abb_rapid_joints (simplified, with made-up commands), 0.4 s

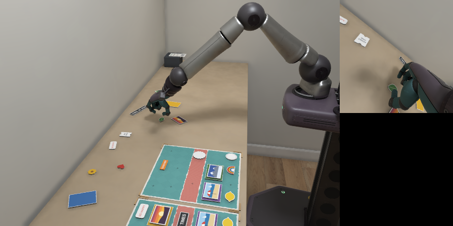R joints -26 53 -7 79 -47 27 66, 673 163 819, -3 -17 -98, 99 -13 -1, 20, tips 16 22 107, 17 72 108, 6 43 74, -10 40 66, -21 39 60. Torso joints 635. Base. Camera 169 1287 1439, 33 -83 -45, -93 -37 -2
MoveAbsJ [-26.1,53.3,-7.2,78.8,-46.7,27.1,65.6], v10, fine, tool0;
g_MoveTo 20.4;
Set_thumb [16.4,22.2,106.8];
Set_index [16.6,71.8,107.9];
Set_middle [6.2,43.4,74.2];
Set_ring [-9.7,39.9,65.9];
Set_little [-21.2,39.2,59.8];
Set_torso [634.9];
Set_base [0.0,0.0,0.0];

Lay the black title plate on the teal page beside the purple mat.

MoveAbsJ [-14.2,70.3,0.5,46.3,-42.1,41.0,49.4], v400, fine, tool0;
g_MoveTo 20.3;
Set_thumb [16.4,22.0,106.9];
Set_index [16.3,71.9,107.9];
Set_middle [6.6,43.5,73.7];
Set_ring [-9.8,40.5,65.7];
Set_little [-21.1,39.5,59.8];
